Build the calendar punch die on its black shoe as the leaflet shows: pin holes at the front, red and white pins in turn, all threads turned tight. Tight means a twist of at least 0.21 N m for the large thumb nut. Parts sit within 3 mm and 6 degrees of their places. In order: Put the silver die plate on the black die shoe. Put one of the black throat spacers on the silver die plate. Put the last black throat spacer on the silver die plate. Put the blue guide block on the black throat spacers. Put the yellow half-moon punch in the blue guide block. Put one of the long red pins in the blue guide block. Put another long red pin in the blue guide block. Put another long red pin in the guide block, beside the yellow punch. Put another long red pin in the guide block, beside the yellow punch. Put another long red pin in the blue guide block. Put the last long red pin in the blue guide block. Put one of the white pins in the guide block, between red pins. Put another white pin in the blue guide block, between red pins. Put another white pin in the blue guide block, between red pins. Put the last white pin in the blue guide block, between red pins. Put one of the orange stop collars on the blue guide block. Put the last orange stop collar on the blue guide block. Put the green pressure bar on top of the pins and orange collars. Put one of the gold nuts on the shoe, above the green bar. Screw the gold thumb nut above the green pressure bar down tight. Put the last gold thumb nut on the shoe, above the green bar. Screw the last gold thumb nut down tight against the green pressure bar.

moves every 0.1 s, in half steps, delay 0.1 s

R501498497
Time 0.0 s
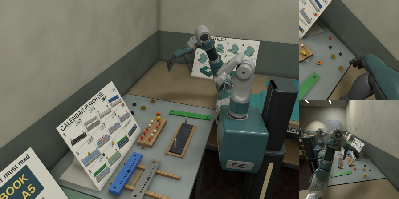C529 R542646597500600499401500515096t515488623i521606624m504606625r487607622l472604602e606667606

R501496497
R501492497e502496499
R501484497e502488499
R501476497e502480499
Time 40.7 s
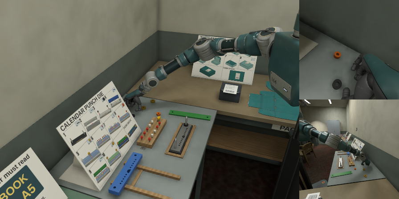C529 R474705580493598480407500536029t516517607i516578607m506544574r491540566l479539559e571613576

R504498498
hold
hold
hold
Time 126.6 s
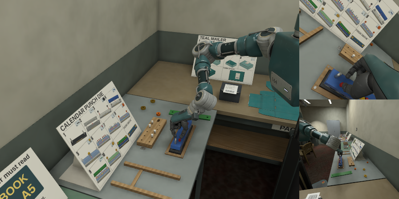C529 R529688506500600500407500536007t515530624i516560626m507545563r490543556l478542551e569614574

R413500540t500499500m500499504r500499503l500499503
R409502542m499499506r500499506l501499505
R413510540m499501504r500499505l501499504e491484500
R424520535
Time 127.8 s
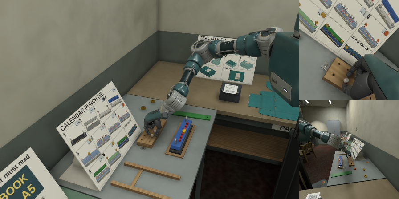C529 R503696518500600500407500536008t515530624i515563626m506544574r490541566l479539559e567613573

Ri501493499
Rt500504500i501493500
Rt500502500i500496500
R503496496t500504499i500496498m500500499
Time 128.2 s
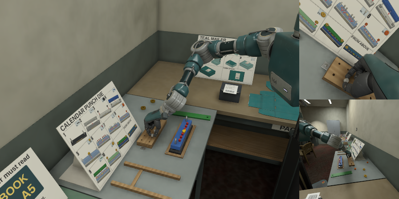C529 R503697518500600500407500536002t515534625i516557627m506544574r490541566l479539559e567613573

R504476498t501508497i501492496m500500497r500500498l500500498
R505452497t501511496i502489495r500500497
R519436493m500500497l501500497
R541436484t501511496m500500497r500500497e506470517
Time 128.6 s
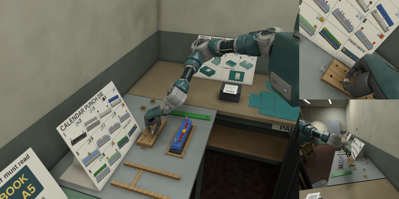C529 R504688517500600500407500536000t515535624i516556625m506544571r490541563l479539557e568610575

R570458475t501511497m500500497r500500497l501501498
R596484464m500500497l501501498
R607500459m500500497r500500497l500500498
R605502460m500500497l500500498
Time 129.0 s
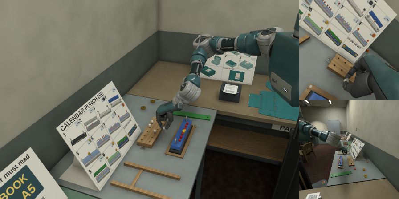C529 R522683511499600500407500536000t515535624i516556625m506544568r490541560l479540554e571609577

R584506468e502518495
R560512477m500500497r500501498l500501498e499514494
R531510487
hold
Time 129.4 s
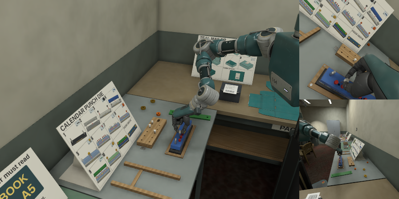C529 R535685506500600500407500536000t515535624i516556625m506545564r490541557l479541552e571613576

Rm500501498r499501499l500501499
R501498497
hold
R503500496
R503502496
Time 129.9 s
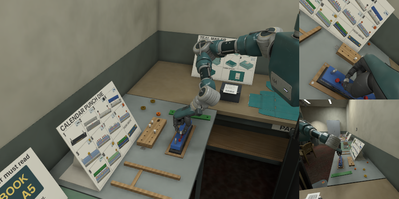C529 R535685506500600500407500536001t515535624i516556625m506546562r490542557l478542551e571613575

R501506497
R502510499
R504510498
R504510498
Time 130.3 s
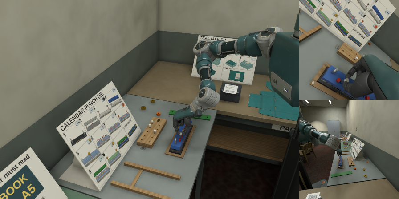C529 R535687506500600500407500536001t515535624i516556625m506546562r490542557l478542551e571614575

R501510497
R500512500
R502512499
R502510499
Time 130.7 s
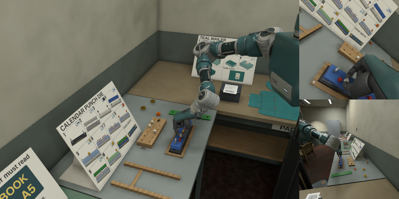C529 R535689506500600500407500536001t515535624i516556625m506546562r490542557l478542551e571615575

R502510499
R502510499
R502512499
R501510497
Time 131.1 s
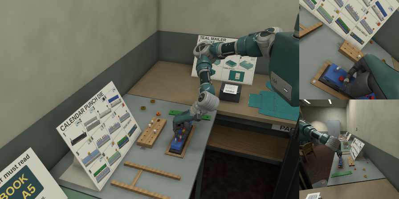C529 R535692506500600500407500536001t515535624i516556625m506546562r490542557l478542551e571616574

R501506497
hold
hold
Rt501509497i501491497r500501499
Rt501504499i501496499
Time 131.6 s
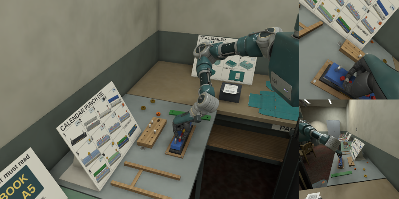C529 R535693506500600500407500536001t515535624i516556625m506546562r490542556l478542551e571617574

R502496499t500499500i500501500r500499500
R500492500r500499501
R494480505t500498500i500501500
R482468513t500498500i500502500
